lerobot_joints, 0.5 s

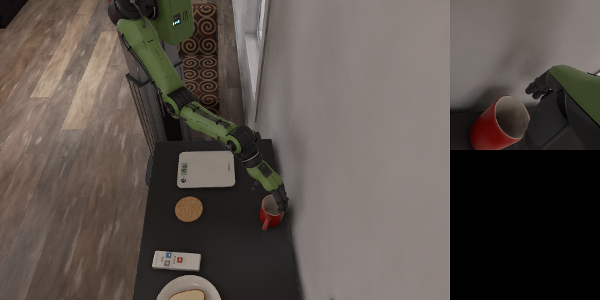R joints 40 3 63 -57 -6, 728 -199 128, 16 -11 -98, 99 6 16, 96, tips 15 -12 123, 21 106 124, 4 106 125, -13 107 122. Torso joints 822. Camera 953 -653 975, -42 46 -78, 73 68 0
{"j1.pos": 40.4, "j2.pos": 3.2, "j3.pos": 63.4, "j4.pos": -57.5, "j5.pos": -6.2, "grip.pos": 100, "thumb_x.pos": 15.0, "thumb_y.pos": -12.1, "thumb_z.pos": 123.1, "index_x.pos": 21.1, "index_y.pos": 105.6, "index_z.pos": 124.2, "middle_x.pos": 4.0, "middle_y.pos": 106.3, "middle_z.pos": 125.3, "ring_x.pos": -12.5, "ring_y.pos": 106.7, "ring_z.pos": 121.6, "t1.pos": 821.7}

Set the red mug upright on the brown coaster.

{"j1.pos": 49.9, "j2.pos": 4.0, "j3.pos": 44.6, "j4.pos": -55.9, "j5.pos": 20.2, "grip.pos": 100, "thumb_x.pos": 14.9, "thumb_y.pos": -12.0, "thumb_z.pos": 123.1, "index_x.pos": 21.1, "index_y.pos": 105.6, "index_z.pos": 124.3, "middle_x.pos": 3.9, "middle_y.pos": 106.3, "middle_z.pos": 125.3, "ring_x.pos": -12.6, "ring_y.pos": 106.7, "ring_z.pos": 121.6, "t1.pos": 821.7}
